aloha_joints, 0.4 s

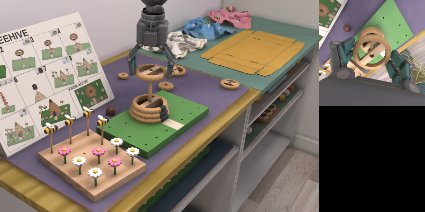R joints 147 24 21 106 -40 -55 -71, 716 -231 938, 0 0 -100, -97 -23 0, 92. Torso joints 495. Camera 350 752 1414, 28 -83 -49, -94 -35 5
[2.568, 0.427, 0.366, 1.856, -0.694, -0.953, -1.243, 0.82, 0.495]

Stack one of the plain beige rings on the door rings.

[2.542, 0.432, 0.370, 1.866, -0.722, -0.927, -1.221, 0.71, 0.495]
